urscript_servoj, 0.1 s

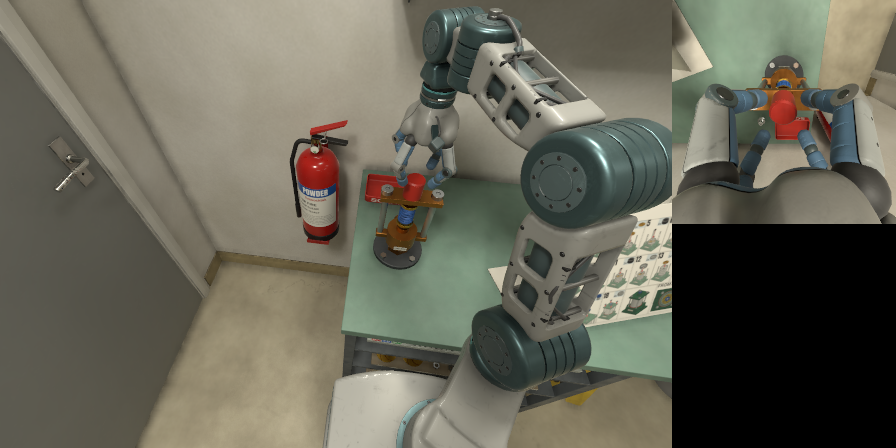R joints 31 -55 10 81 2 89 -22, 537 64 1122, -1 -1 -100, 72 70 -1, 66, tips 0 -42 157, 43 0 157, 0 42 158, -43 0 158. Torso joints 593. Base. Camera 17 173 1559, 62 8 -78, 13 -99 0
servoj([0.5408, -0.9665, 0.1801, 1.4180, 0.0287, 1.5574, -0.3759])
rq_move(151)
set_thumb([0.000, -0.042, 0.157])
set_index([0.043, 0.000, 0.157])
set_middle([0.000, 0.042, 0.158])
set_ring([-0.043, 0.000, 0.158])
set_torso([0.593])
set_base([0.000, 0.000, 0.0000])

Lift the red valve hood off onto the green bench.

servoj([0.5615, -0.9882, 0.1927, 1.5012, 0.0240, 1.4533, -0.3683])
rq_move(166)
set_thumb([0.000, -0.037, 0.157])
set_index([0.038, 0.000, 0.157])
set_middle([0.000, 0.037, 0.158])
set_ring([-0.038, 0.000, 0.158])
set_base([0.000, 0.000, 0.0003])
